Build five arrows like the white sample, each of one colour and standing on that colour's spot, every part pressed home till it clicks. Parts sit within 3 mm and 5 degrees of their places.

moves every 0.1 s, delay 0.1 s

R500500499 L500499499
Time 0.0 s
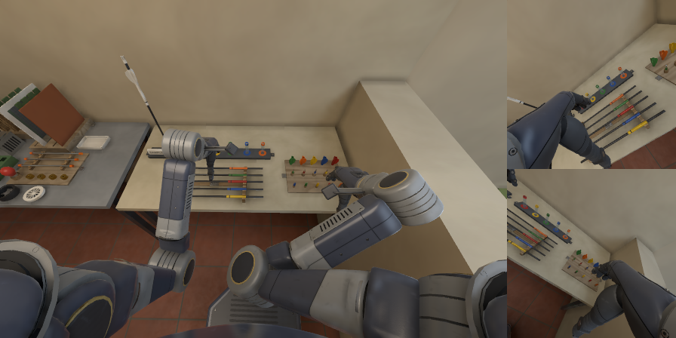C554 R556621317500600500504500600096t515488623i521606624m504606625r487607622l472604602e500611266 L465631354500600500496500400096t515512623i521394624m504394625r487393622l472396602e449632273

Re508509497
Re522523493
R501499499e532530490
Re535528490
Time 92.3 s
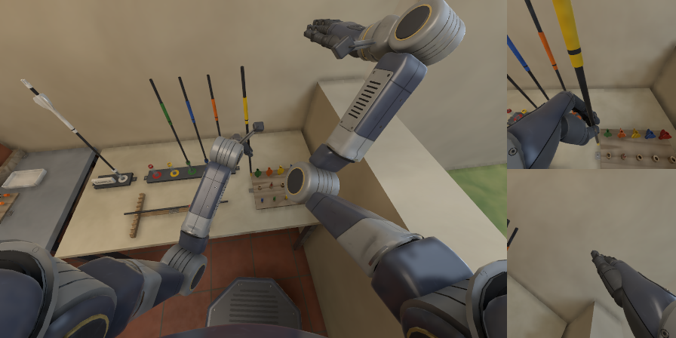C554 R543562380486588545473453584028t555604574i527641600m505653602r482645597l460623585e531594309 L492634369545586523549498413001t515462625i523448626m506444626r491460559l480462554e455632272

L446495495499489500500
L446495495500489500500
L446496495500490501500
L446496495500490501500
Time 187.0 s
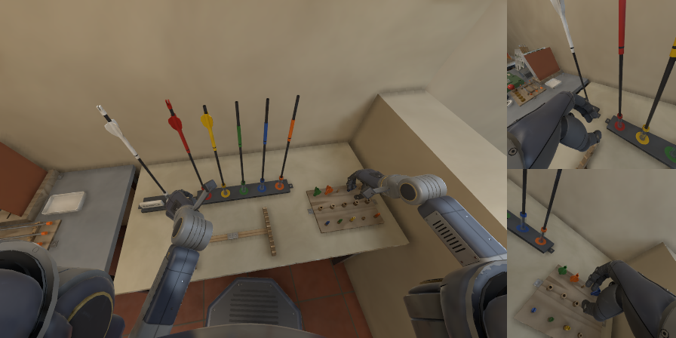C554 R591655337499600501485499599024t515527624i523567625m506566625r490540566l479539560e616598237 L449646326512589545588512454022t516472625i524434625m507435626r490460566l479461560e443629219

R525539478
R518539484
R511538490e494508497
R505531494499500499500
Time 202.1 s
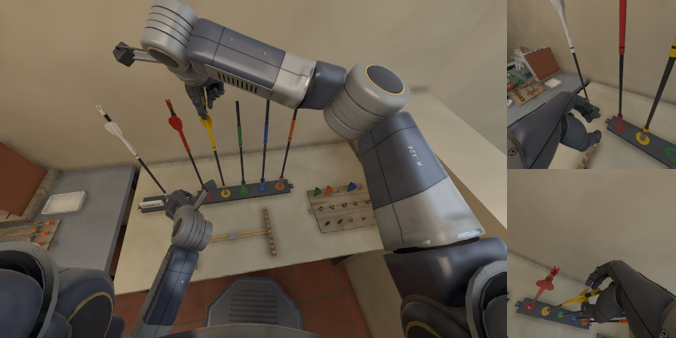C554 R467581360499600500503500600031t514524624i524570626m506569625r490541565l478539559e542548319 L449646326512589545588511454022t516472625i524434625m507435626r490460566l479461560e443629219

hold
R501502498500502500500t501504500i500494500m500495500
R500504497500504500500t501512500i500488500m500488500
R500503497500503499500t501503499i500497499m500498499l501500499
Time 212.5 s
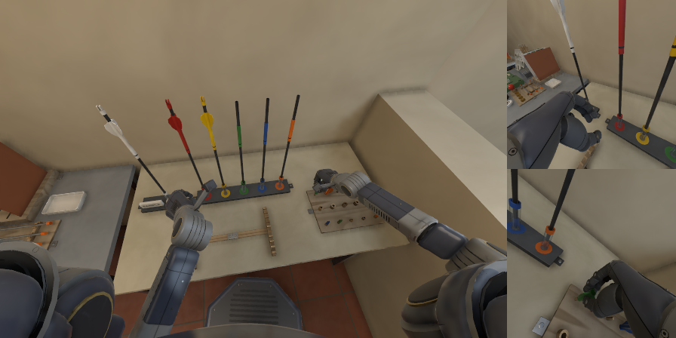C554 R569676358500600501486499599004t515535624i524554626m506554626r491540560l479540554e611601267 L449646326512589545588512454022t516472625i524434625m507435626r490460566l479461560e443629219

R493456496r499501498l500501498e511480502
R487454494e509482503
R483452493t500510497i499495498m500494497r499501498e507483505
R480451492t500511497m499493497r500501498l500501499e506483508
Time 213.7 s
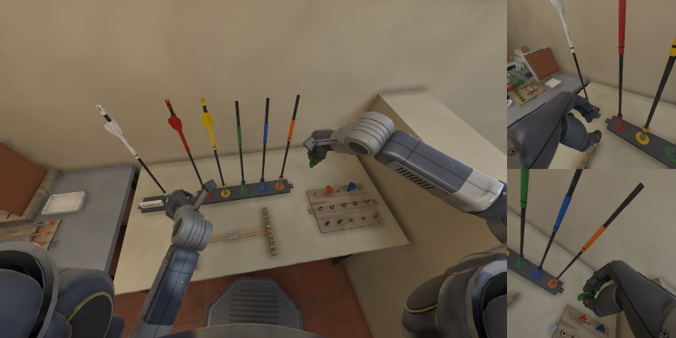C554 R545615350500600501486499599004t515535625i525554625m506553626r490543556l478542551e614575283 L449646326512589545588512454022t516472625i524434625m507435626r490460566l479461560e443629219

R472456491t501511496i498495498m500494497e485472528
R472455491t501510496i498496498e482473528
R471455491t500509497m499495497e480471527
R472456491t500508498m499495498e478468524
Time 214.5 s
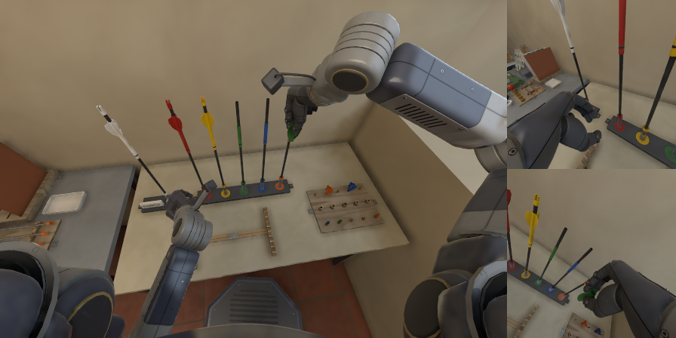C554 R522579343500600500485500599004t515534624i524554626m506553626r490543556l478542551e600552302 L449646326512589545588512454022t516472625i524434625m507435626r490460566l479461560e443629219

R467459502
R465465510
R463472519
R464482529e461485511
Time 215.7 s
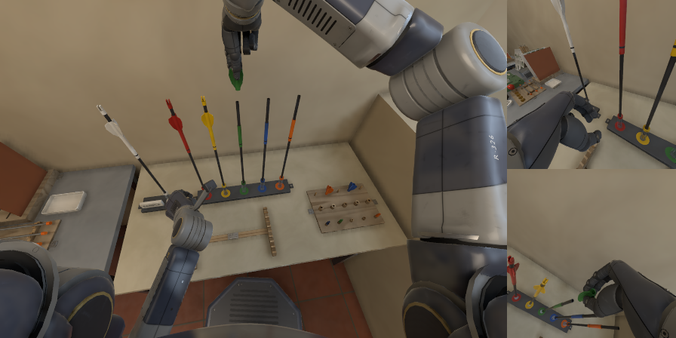C554 R489558365500600500485501599004t515535624i524554626m506553626r490543556l478542551e562536315 L449646326512589545588511454022t516472625i524434625m507435626r490460566l479461560e443629219

Rt500508498
hold
hold
hold
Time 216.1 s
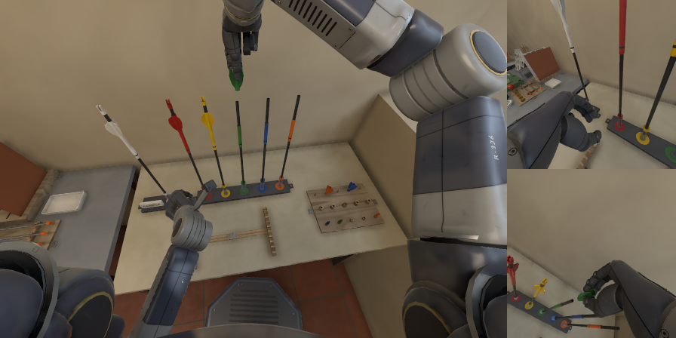C554 R489558365500600500485500599004t515535624i524554625m506553626r490543556l478542551e563536315 L449646326512589545588511454022t516472625i524434625m507435626r490460566l479461560e443629219

R501500498
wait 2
R501499499
hold
R500503498501500501500
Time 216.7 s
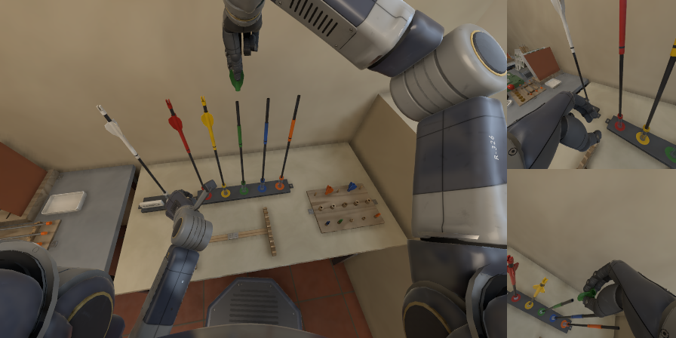C554 R489558365500600500485500599004t515535624i524554625m506553626r490543556l478542551e563536315 L449646326512589545588511454022t516472625i524434625m507435626r490460566l479461560e443629219

R499509496501500502500
R499513496501500502500
R499513497501500502500
R500512498
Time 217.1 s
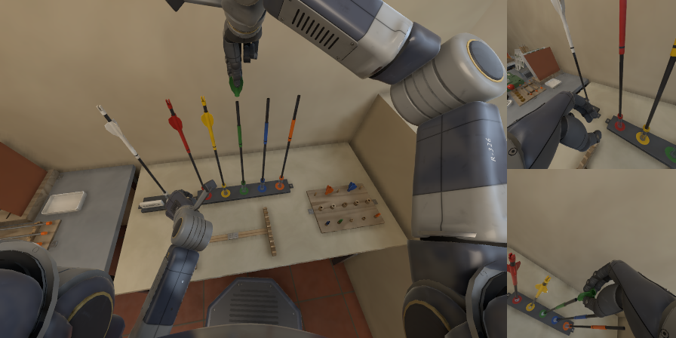C554 R488562364498600501485498599004t515535624i524554625m506553626r490543556l478542551e565539316 L449646326512589545588511454022t516472625i524434625m507435626r490460566l479461560e443629219

R501510499
R500508499
R500507498e502501500
R500505498
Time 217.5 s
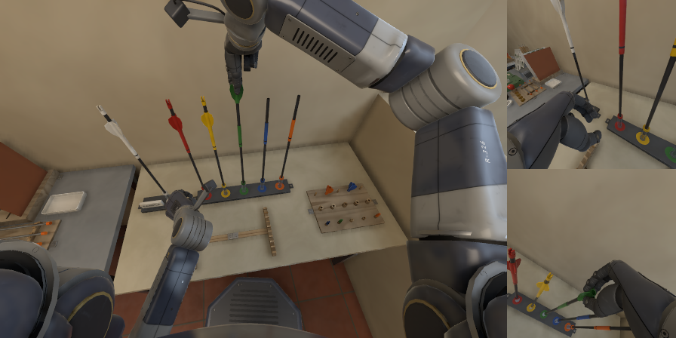C554 R488567364497600501485498599004t515535624i524554625m506553626r490543556l478542551e566541316 L449646326512589545588511454022t516472625i524434625m507435626r490460566l479461560e443629219

hold
R500500499
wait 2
R500508498t501514495i498493497m500494497r500500501l501500501
R500518498t502522492i497490496m500490495
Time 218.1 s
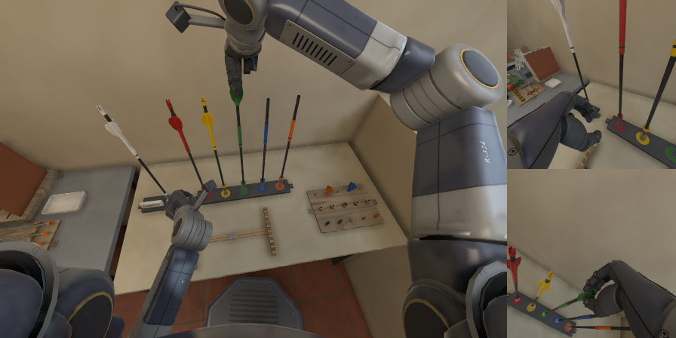C554 R488568364497600501485498599004t515535624i524554625m506553626r490543556l478542551e567542316 L449646326512589545588511454022t516472625i524434625m507435626r490460566l479461560e443629219

R500525498500500499500t502523491i497489496m500489495
R500528498
R500528498i497488495r499500499l500500499e505511501
R500526498m498489494
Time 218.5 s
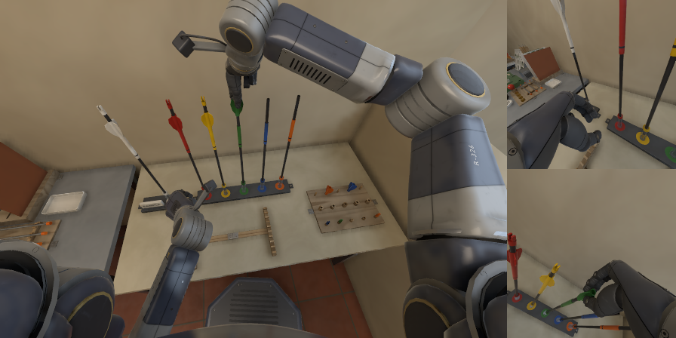C554 R488580363498600501485499599003t515536624i524554626m507553626r490543557l479542552e568548317 L449646326512589545588511454022t516472625i524434625m507435626r490460566l479461560e443629219

R501522498
R500517499
R501515499500500499500
R501519498t503525489i498487494m500489494
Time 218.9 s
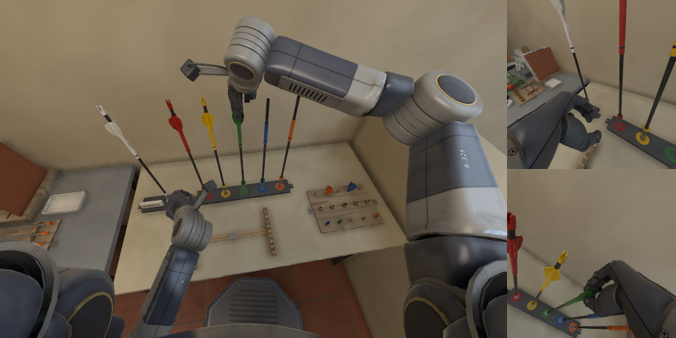C554 R488587364498600502485498599002t514536624i523554625m506552625r489543556l478542551e569551318 L449646326512589545588511454022t516472625i524434625m507435626r490460566l479461560e443629219

R500521500t504528487i497484493m500490495
R500519500t506529486i495481491m500494498
R501517498t505528487i494483493m498490495
Ri493484493m498489494
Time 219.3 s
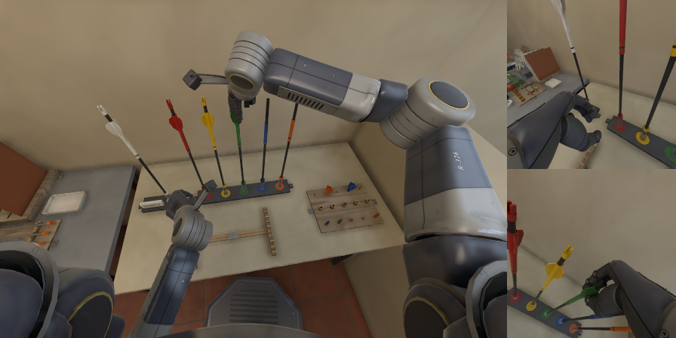C554 R488591364498600503485497599000t514541622i529553625m507550624r489543556l478542551e569554319 L449646326512588545588512454022t516472625i524434625m507435626r490460566l479461560e443629220

Ri491486494
hold
R501514500t506529485i493481491m499484491
R502518499t509538475i493473486m499479486
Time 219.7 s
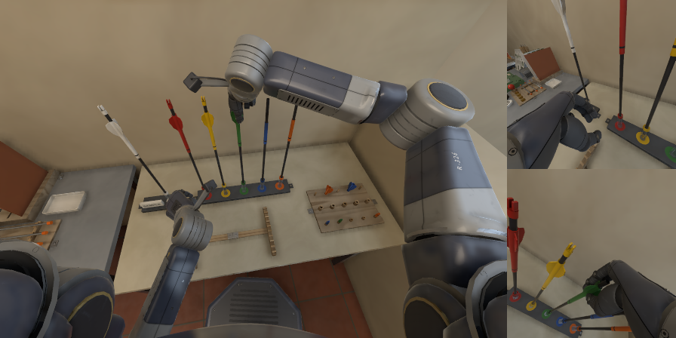C554 R488591364498600504484496599000t512542622i525557626m505550624r489543556l478542551e569554319 L449646326512589545588512454022t516472625i524434625m507435626r490460566l479461560e443629220

R502523499t510539473i493471484
R502524498t509540473m499479486
Ri492472485
Rt508537475
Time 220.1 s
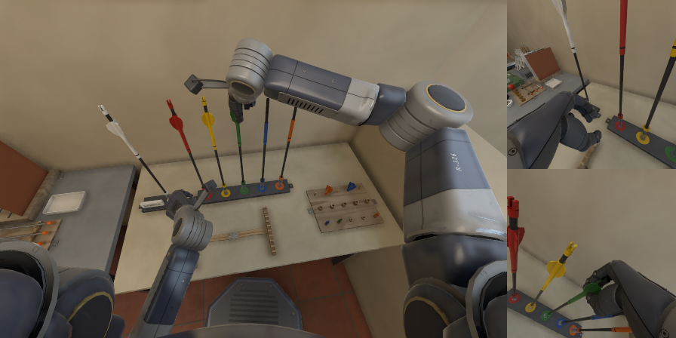C554 R488593365497600505484495599000t514545620i526556626m505550624r489543556l478542551e569555320 L449646327512588545588512454022t516472625i524434625m507435626r490460566l479461560e443629221

hold
R502517500t506529483i493479491m499483490e500502500
R502500501t502511495i497493497m500494497e498495500
R502483501t500499500i501500500m500501500e498488499
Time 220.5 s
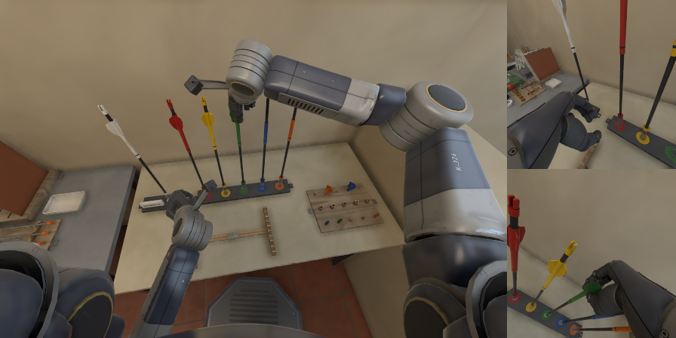C554 R488592364498600504485496599000t514545620i526558626m505550624r489543556l478542551e569553319 L449646327512588545588512454022t516472625i524434625m507435626r490460566l479461560e443629220

R500481501t500498500i501500499m500501499
R499486499t499497500i500501499m500502499
R500490497t500498499i499503499m500503499
R500493498t500488502i499509499m500514501r500500503l500498504
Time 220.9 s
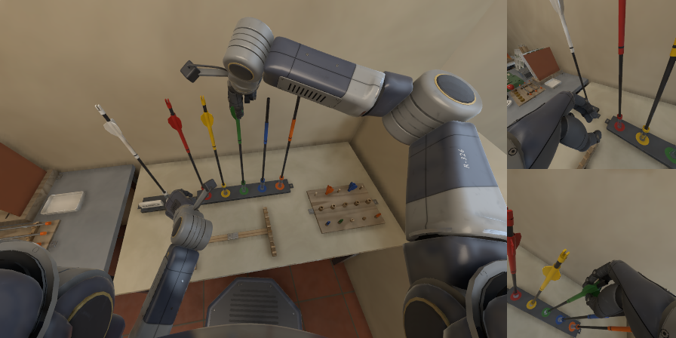C554 R488587364499600501485498599001t514540621i527560626m505553624r489543556l478542551e568550317 L449645326512589545588511454022t516472625i524434625m507435626r490460566l479461560e443629219

Rt501484503i497508499m501516501r500499504l500499503
R500498501t501489503i497507499m501516501r500498507l501498506
R501490500i497501500m501506501r500499504l501499504
R501479498i499498501m500499501r500501504l500500503
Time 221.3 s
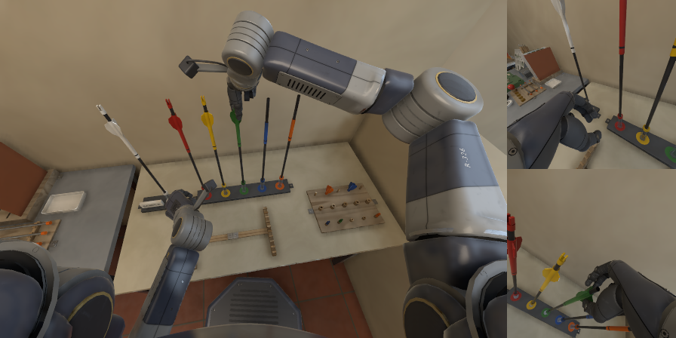C554 R488585364499600501485498599028t515527624i524569625m506570625r490541561l478540556e568549317 L449645326512589545588511454022t516472625i524434625m507435626r490460566l479461560e443629219

R500467498r500500502l500500502
R501461497i500498500m500497500r500500502e495480497
R505467493e500481496
R511477487r500500501l501500501e509488495
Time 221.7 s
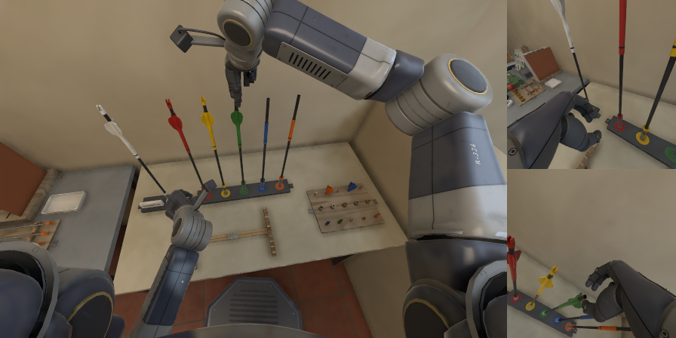C554 R488573364499600501485498599025t515527624i524567626m506567626r490541564l478539558e567544317 L449646326512589545588511454022t516472625i524434625m507435626r490460566l479461560e443629219

R521489478r500499501l501500501e522495493
R531498470
R538505467r500499501
R541511467
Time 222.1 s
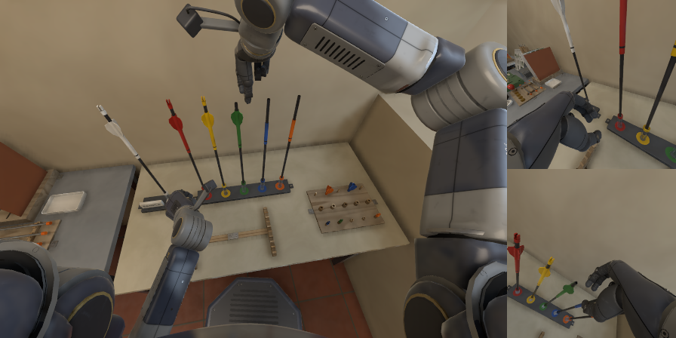C554 R499567353499600502485498599024t515527624i524566625m506567625r490540565l479539559e580542312 L449646326512589545588511454022t516472625i524434625m507435626r490460566l479461560e443629219

R543519472e544515481
R543525479e543519478
R541531486e541525476
R539535492e537529474
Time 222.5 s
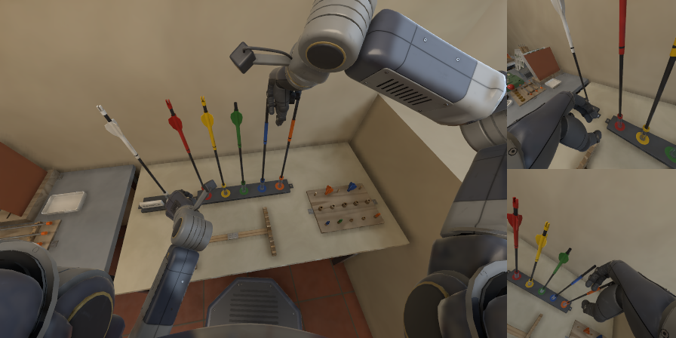C554 R515575344499600502485498599024t515527624i524566625m506567625r490540566l479539559e594547306 L449646326512589545588511454022t516472625i524434625m507435626r490460566l479461560e443629219

R537538497e533531472
R536540501499500499500e529532470 Le500501501
R535541503e525531469
R534541503e524531465
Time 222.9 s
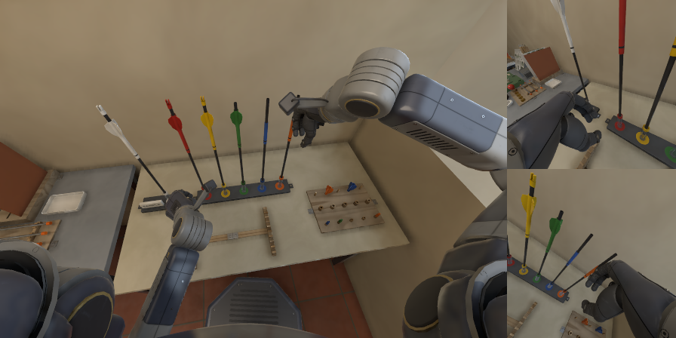C554 R534593342499600501485499599024t515527624i524566625m506567625r490540566l479539559e612564289 L449646326512589545588511454022t516472625i524434625m507435626r490460566l479461560e443629219

R534540502e519531464
R535540503e515529463
R535541503e512526463
R535540503e509522464
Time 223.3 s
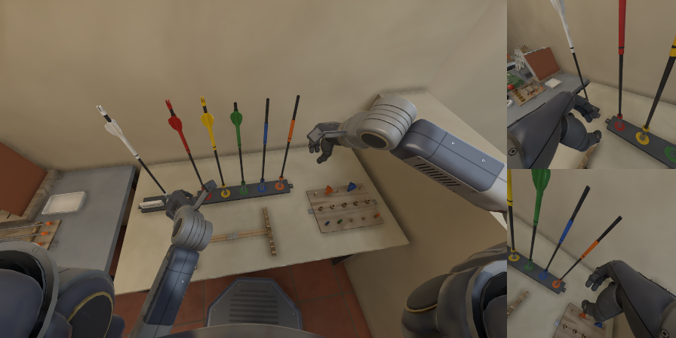C554 R547610344499600501485499599024t515527624i524566625m506567625r490540566l479539559e618574277 L449646326512589545588511454022t516472625i524434625m507435626r490460566l479461560e443629219

R534540501e506521465
R533541498e503519466
R532542494
R531542491500500499500
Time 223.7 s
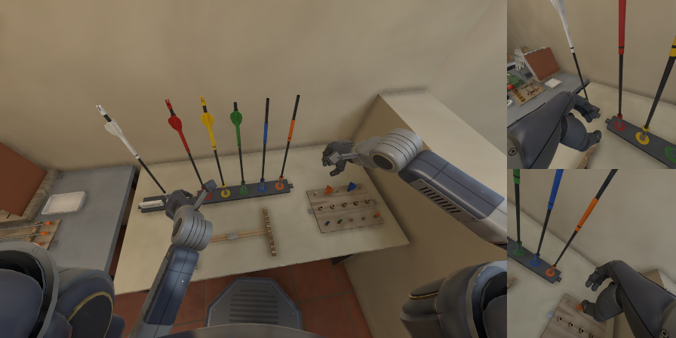C554 R562628345499600501485499599024t515527624i524566625m506567625r490540566l479539559e621584261 L449646326512589545588511454022t516472625i524434625m507435626r490460566l479461560e443629219

R528542487
R526542483e497512467
R525542479e496509467
R524542476e495508468
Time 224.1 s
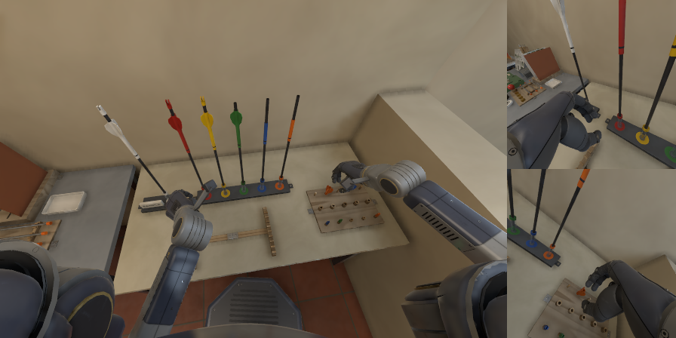C554 R575647339500600500484500599024t515527624i524566625m506567625r490540566l479539559e620591246 L449646326512589545588511454022t516472625i524434625m507435626r490460566l479461560e443629219

R521542475
R520541476
R515540482
R509538488
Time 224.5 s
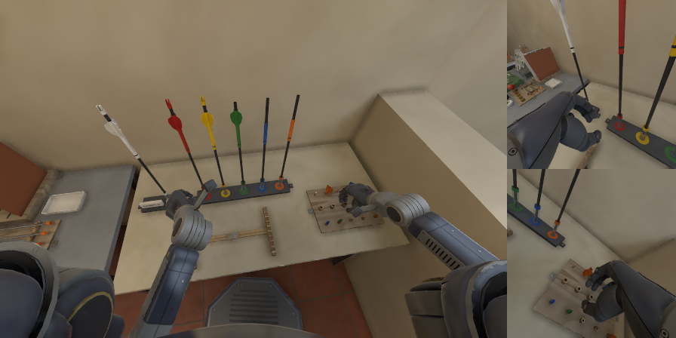C554 R585666329500600501485499599024t515527624i524566625m506567625r490540566l479539559e617594233 L449646326512589545588512454022t516472625i524434625m507435626r490460566l479461560e443629220

R504531494
R501521498
R499510499
hold
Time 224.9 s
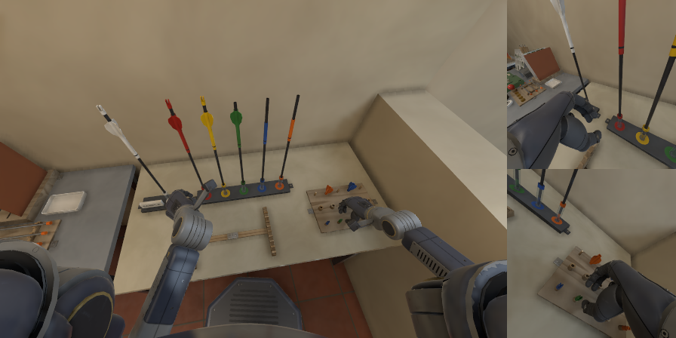C554 R588680326500600500485500599024t515527624i524566625m506567625r490540566l479539559e615599232 L449646326512589545588512454022t516472625i524434625m507435626r490460566l479461560e443629219

hold
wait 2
R499499500
R498499500
hold
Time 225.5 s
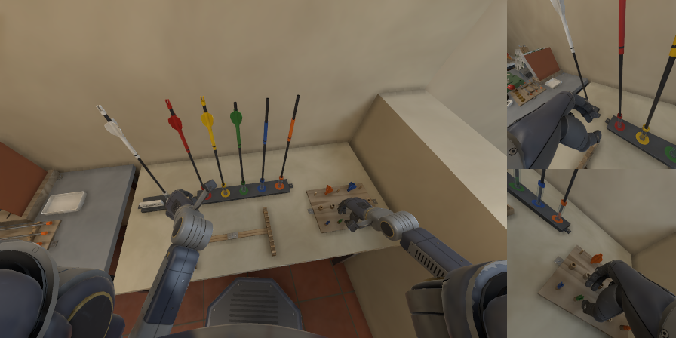C554 R588680326500600500485500599024t515527624i524566625m506567625r490540566l479539559e614599232 L449646326512589545588512454022t516472625i524434625m507435626r490460566l479461560e443629219

hold
hold
R500506499499501500500
R500513499
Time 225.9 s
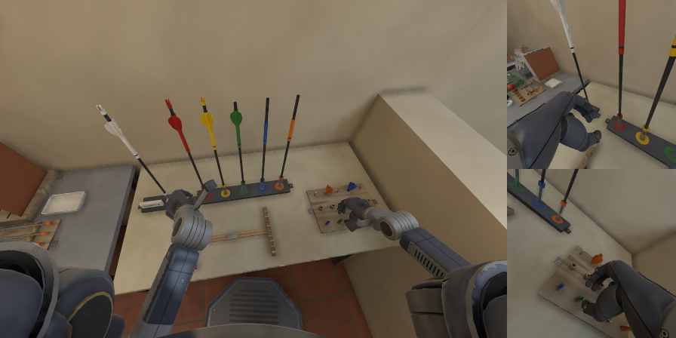C554 R588681326500600500485500599024t515527624i524566625m506567625r490540566l479539559e614599232 L449646326512589545588512454022t516472625i524434625m507435626r490460566l479461560e443629219

R500517499
R500518499
R499516499
R500512499
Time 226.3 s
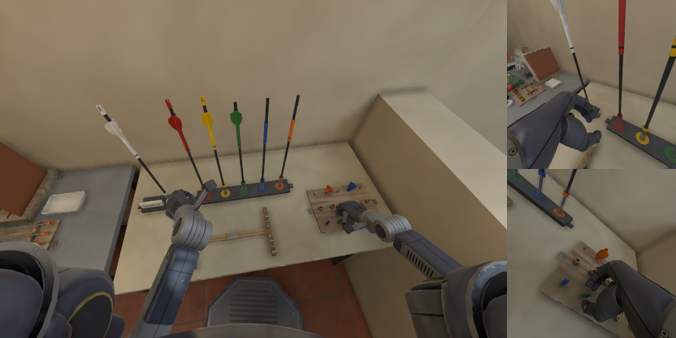C554 R588688326500600499486501599024t515527624i524566625m506567625r490540566l479539559e613602234 L449646326512589545588512454022t516472625i524434625m507435626r490460566l479461560e443629219

R500506499
R499501499
hold
hold
Rt500503500i500496500m500496500
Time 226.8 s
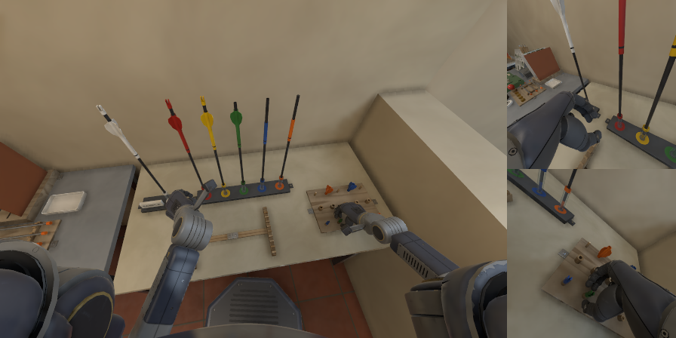C554 R588691326500600499485501599024t515527624i524566625m506567625r490540566l479539559e612603234 L449646326512589545588512454022t516472625i524434625m507435626r490460566l479461560e443629219

Rt500504500i500495500m500495500
Ri500495500m500495500
Rt500503500i500495500m500495500
Rt500503500i500495500m500495500
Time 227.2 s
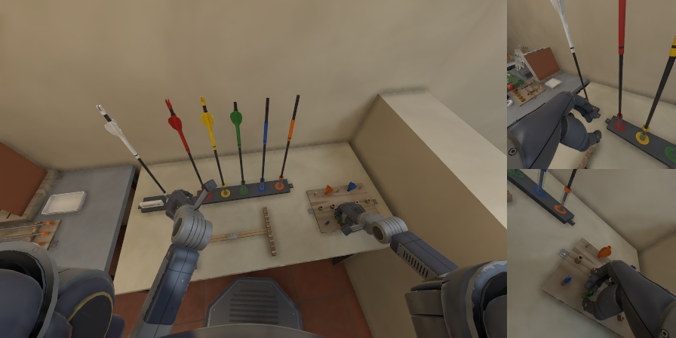C554 R588691326500600499486501599016t515531624i524561625m506562625r490540566l479539559e612603234 L449646326512589545588512454022t516472625i524434625m507435626r490460566l479461560e443629219

Rt500503500i500495500m500495500
Rt500503501i500495500m500494500
Rt500503501i500495500m500494500
Rt500504500i500494500m500494500
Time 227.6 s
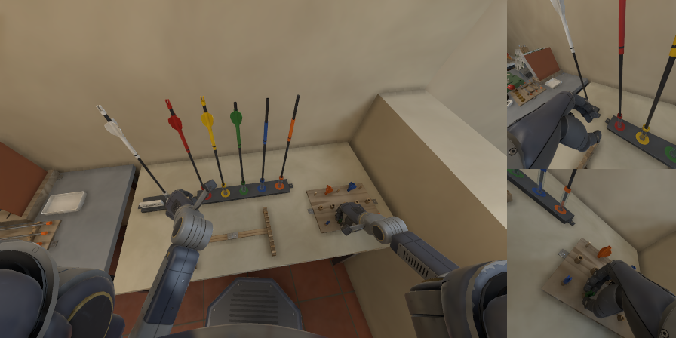C554 R588691326500600499486501599007t515534625i524555626m506555626r490540566l479539559e612603234 L449646326512589545588512454022t516472625i524434625m507435626r490460566l479461560e443629219

Rt500502499i500498499m500499499
Rt500508497i499497498m500497497r500500499
Rt501513495i498496497m500495496r500500497l500500497
R499498499t501514496m500494497l501500497
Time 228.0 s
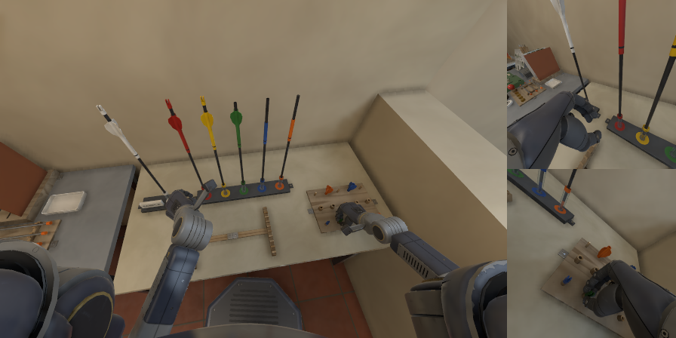C554 R588691326500600499486501599003t515535624i524553625m506554625r490540565l479539559e612603234 L449646326512589545588512454022t516472625i524434625m507435626r490460566l479461560e443629219

R499489499t501509498r500500497
R499477500r500500497l501501498
R497466502l501500498
R494459505t501509497m499495498r500500497l500500498
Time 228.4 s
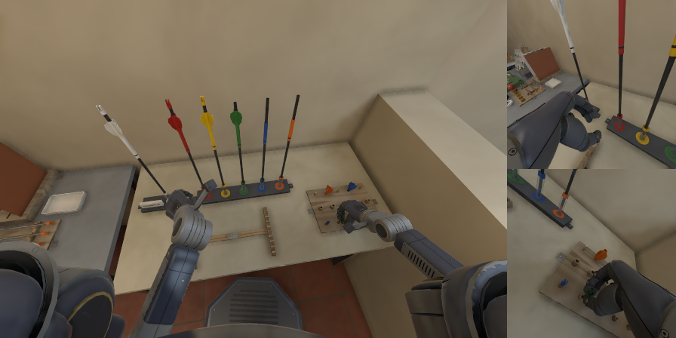C554 R588684326500600499486501599002t515536624i523554625m507553625r490540562l479540556e613602233 L449646326512589545588512454022t516472625i524434625m507435626r490460566l479461560e443629219

R489455511r500501497l500500498e509487506
R484453516e509488514
R481453520r500501497l500501498
R479453521
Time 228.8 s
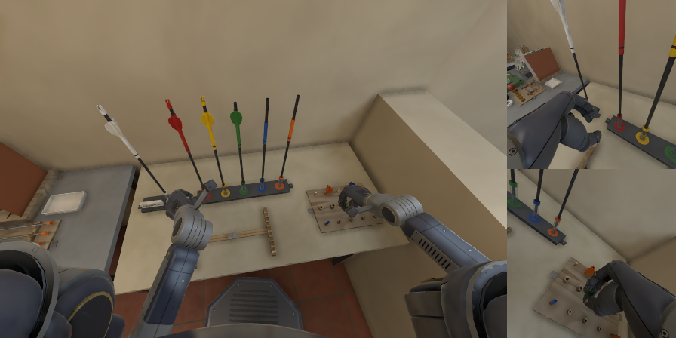C554 R582662333500600499486501599002t515536624i523554625m506553625r490541558l479540553e617596238 L449646326512589545588512454022t516472625i524434625m507435626r490460566l479461560e443629219

R478453521
R477453519t500509497r500501499l500501499
R475453516e506484533
R473453512e505482534
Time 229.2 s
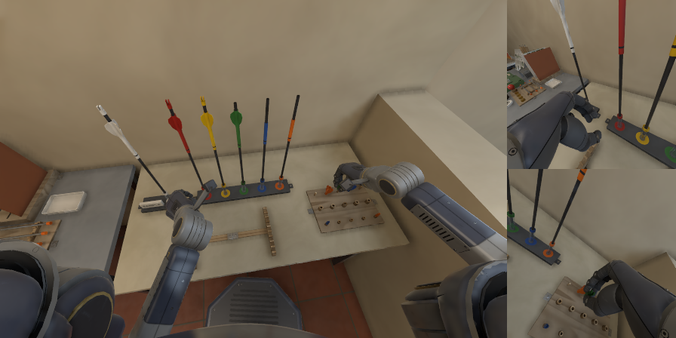C554 R573644341500600499486501599002t515536624i523554625m506553625r490541557l478541552e619593247 L449646326512589545588512454022t516472625i524434625m507435626r490460566l479461560e443629219

R470454508r500501499l500501499e502483534
R468455505e500481535
R467455501e498479535
R466456498e495478536
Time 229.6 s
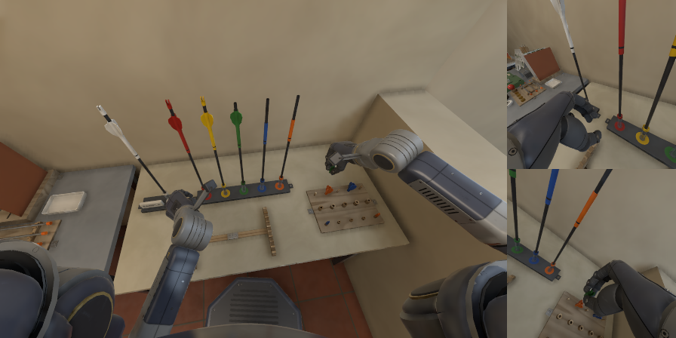C554 R560624345500600499486501599002t515536624i523554625m506553625r490542556l478542551e620585262 L449646326512589545588512454022t516472625i524434625m507435626r490460566l479461560e443629219

R465457497e493476537
R464457496t500511496i499494498m500494497r499501500e489474539
R464457495t501513496e485473539
R464457495t500509497i499495499m500495498e482471538
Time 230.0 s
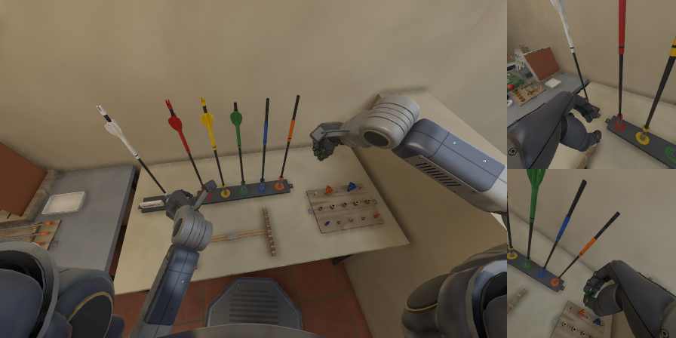C554 R545605344500600500486500599002t515537624i524554625m506553625r490543556l478542551e617574278 L449646326512589545588512454022t516472625i524434625m507435626r490460566l479461560e443629219

R464457495500499500500t500510497e477469537
R464457495i499495498e475468534 Le500500502
R465458496m499494497e471467531
R464459497e469467528
